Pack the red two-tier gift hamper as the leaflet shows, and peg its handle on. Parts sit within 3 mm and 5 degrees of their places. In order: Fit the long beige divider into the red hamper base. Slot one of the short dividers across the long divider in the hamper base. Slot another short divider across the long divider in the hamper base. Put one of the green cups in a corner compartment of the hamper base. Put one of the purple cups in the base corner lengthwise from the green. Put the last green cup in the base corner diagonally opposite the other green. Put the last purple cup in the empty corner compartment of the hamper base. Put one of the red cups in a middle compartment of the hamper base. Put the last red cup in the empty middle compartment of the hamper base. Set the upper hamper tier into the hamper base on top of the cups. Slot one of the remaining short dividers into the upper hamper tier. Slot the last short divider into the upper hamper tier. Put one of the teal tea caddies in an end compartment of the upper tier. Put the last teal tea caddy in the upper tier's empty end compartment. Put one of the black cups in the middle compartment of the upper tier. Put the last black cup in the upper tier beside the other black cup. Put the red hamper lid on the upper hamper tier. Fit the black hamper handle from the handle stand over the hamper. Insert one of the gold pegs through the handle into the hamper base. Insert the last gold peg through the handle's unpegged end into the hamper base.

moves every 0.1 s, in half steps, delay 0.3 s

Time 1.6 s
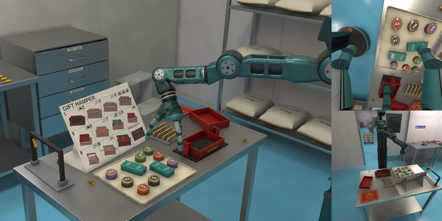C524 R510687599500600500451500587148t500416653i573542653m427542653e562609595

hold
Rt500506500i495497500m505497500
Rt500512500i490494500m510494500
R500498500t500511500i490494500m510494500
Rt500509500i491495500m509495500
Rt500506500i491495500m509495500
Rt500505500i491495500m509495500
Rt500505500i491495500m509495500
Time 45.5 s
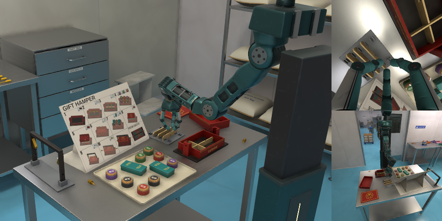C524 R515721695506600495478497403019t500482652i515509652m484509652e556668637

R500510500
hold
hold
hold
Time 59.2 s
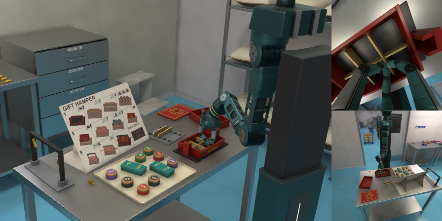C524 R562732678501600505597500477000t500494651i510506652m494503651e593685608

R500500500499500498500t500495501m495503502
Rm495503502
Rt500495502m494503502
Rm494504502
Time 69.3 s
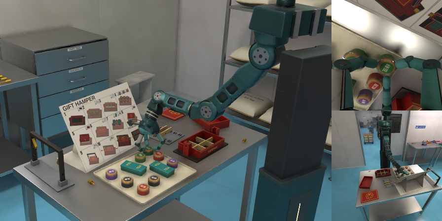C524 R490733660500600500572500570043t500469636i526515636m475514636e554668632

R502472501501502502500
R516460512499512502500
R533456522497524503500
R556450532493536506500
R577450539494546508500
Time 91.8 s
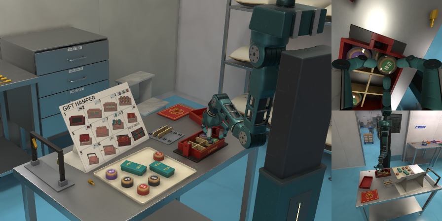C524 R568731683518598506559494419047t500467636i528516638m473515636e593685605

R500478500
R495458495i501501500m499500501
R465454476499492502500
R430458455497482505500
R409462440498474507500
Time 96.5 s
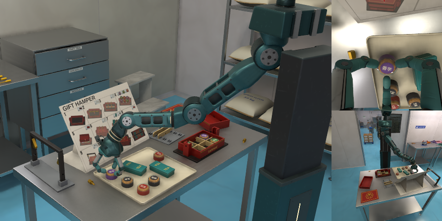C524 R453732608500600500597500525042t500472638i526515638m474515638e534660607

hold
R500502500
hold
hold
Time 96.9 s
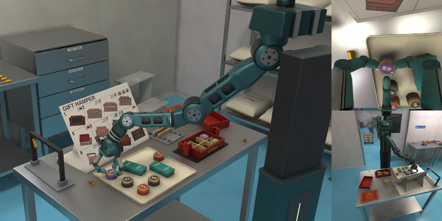C524 R453733608500600500597500525043t500470636i526515637m474515637e534660607

R500488500
R502472501
R512454513499504496500
R528444526497508490500
R549438543494512485500
R569438556493516483500
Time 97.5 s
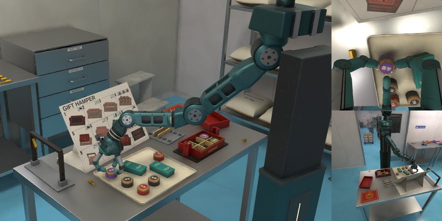C524 R453730608500600500597500525043t500470637i525515636m474515636e535661607

R585450562492518488500
R595462561492520494500
R605476561492520502500
R609486558494520508500
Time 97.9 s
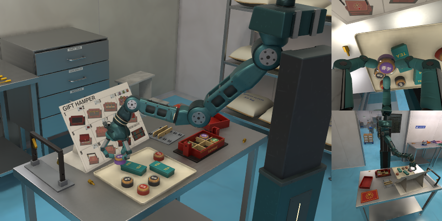C524 R463717617509600496598492516043t500469637i525515636m474515636e541665611

R609490558496520507500
R607490560495518505500
R605492561497516503500
R605494561498516499500i496496498m504496498
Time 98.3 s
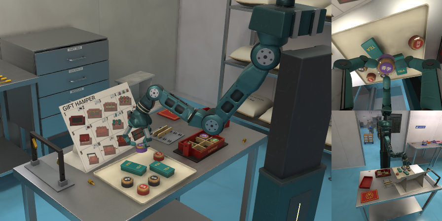C524 R486711630506599489600494502043t500469637i525515636m474515636e558676615

R607496558495514497500
R608498556495514495500
R606502554495514495500i496496498m504496498
R603504553493512498500i496496498m504496498
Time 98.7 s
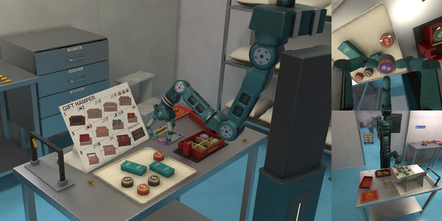C524 R506709641501599487599498490043t500469637i525515636m474515636e574682615

R595506547493510498500i496496498m504496498
R581506540495508497500i496496498m504496498
R562510531495506497500i496496498m504496498
R546516523497504497500i496496498m504496498
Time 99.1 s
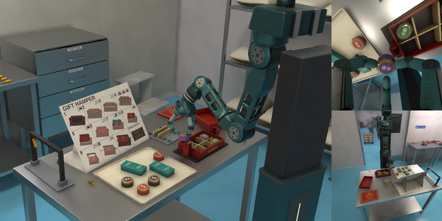C524 R532709654501598481598495478043t500469637i525515637m474515637e584683615

R524518512499502498500i496496498m504496498
R507518502i496496498m503496498
R500510500t500503499i496496498m503496498
Ri497496498m503496498
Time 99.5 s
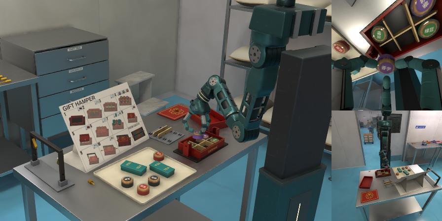C524 R546711661500598478596494474043t500469637i525515637m474515637e588684616

Ri497496498m503496498
Ri497496497m503496497
Ri497496497m503496498
Ri497496497m503496498
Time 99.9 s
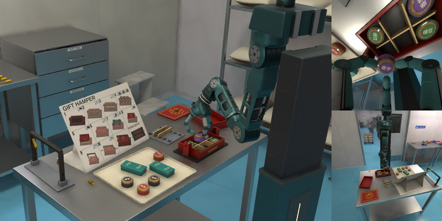C524 R548714661501598478596493473043t500469637i525515637m474515637e589684615

Rt500504498i497496498m503496498
Ri497496498m503496498
Ri497496498m503496498
Ri497496498m503496498
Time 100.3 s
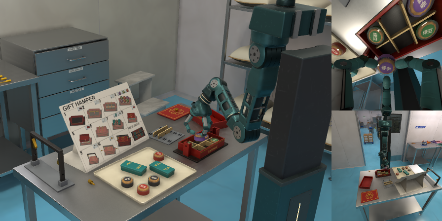C524 R548714661501598478596493473043t500469637i525515636m474515636e589684615

R500502500i497496498m503496498
R500516500i497496498m503496498
R500534500i497496498m503496498
R500548500i497496498m503495498
R502554499i497496499m503495499
R500548500i497496499m503495499
R500538500i498495498m503496498
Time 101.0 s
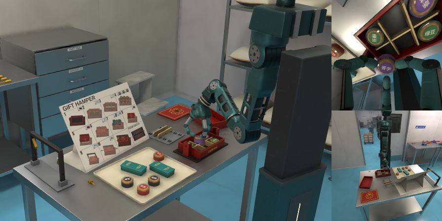C524 R548718662501598478596493473043t500469637i525515636m474515636e589684613

R500526500i498495498m503496498
R500516500i498495498m503496498
R500508500i498495498m503496498
Rt500503498i498497498m502497498
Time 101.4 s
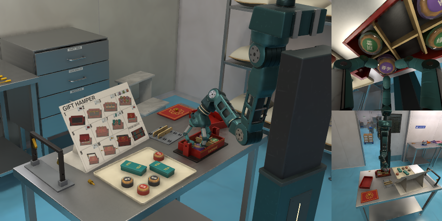C524 R548728662501597478596493473043t500469637i525515637m474515637e591685611

Rt500501499i499499499m501499499
Rt500499500i501500500m499500500
Rt500498500i501501500m499501500
Rt500497500i502501500m498501500
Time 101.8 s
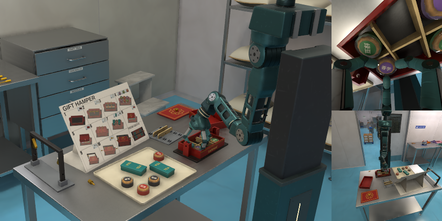C524 R548730662501598478596493473043t500469637i525515637m474515637e591685610

Rt500498501i503502501m497502501
hold
Rm499501500
Rt500501500
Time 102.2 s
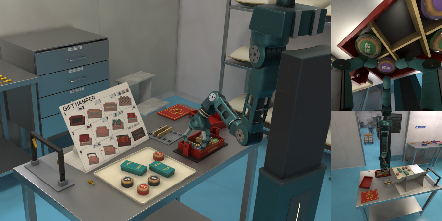C524 R548730662501598478596493473046t500467637i526515636m473516637e591685610

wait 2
R500480500
R497460503500498500500t500499501m500500501
R481452515509482502500
R465452530520462505500
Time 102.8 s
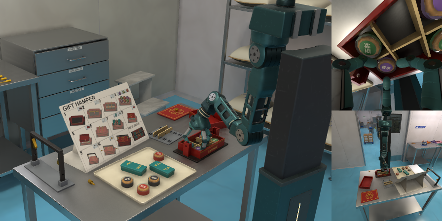C524 R548730661501597478596493473049t500467637i528516637m472516637e591685610

R454456537526450505500
R450462536526446503500
R447466533525444501500
R446472529525444501500
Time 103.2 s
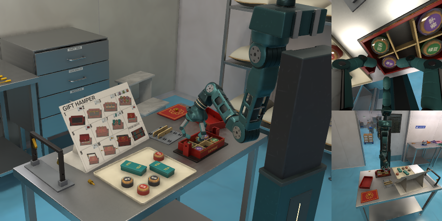C524 R543720666502599488600497492050t500467638i528516637m472516638e588684615

R445476525525442501500
R445482519523442502500
R446488515523442500500
R444492509522444498500
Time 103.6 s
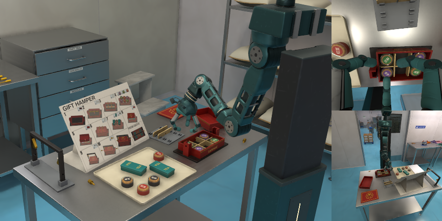C524 R533713673502600507596496529050t500467638i528516637m472516638e581681623

R443496505524444498500
R444502501524444498500
R444506492522442496500
R444508490522444496500
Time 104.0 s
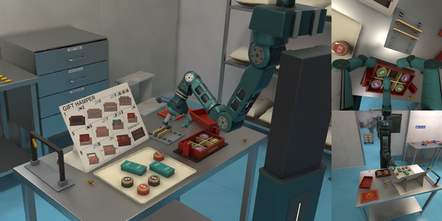C524 R518710677494596526571486569050t500467638i528516637m472516638e574678628

R443510487524444496500
R445512482523444494500
R447512479523444492500
R448514475523446492500
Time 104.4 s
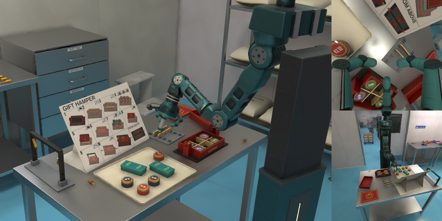C524 R507711677484592537539472587050t500467638i528516637m472516638e567676628

R447514473522446490500
R449512470522446488500
R452512467522446488500
R455510464521446486500
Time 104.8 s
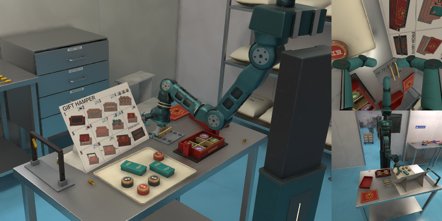C524 R493714671471585544494453588050t500467638i528516637m472516638e562675625

R459508463519446485500
R460506461519446485500
R462502458518446483500
R466500457516446483500
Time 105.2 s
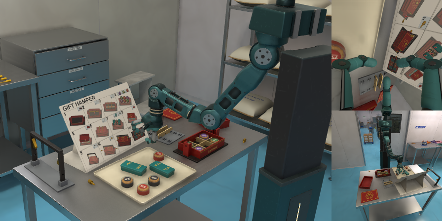C524 R482717664462582543455442568050t500467638i528516637m472516638e555673622

R468498457516446481500
R473498453516448481500
R474496451514446482500
R480496449511446480500
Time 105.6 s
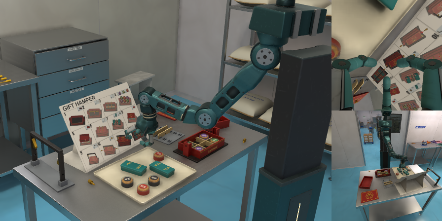C524 R475717656456581538428443540050t500467638i528516637m472516638e549670618

R484496448511446480500
R486496448512446482500
R490496447512444482500
R495498443512444482500
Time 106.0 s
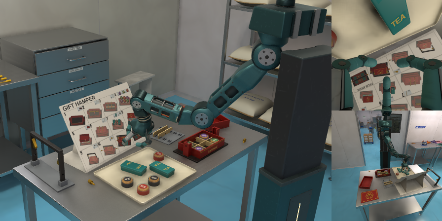C524 R469717645454585528412452500050t500467638i528516637m472516638e544667614

R500498440511444480500
R504500439511444480500
R508502438510444483500
R514506436509442481500
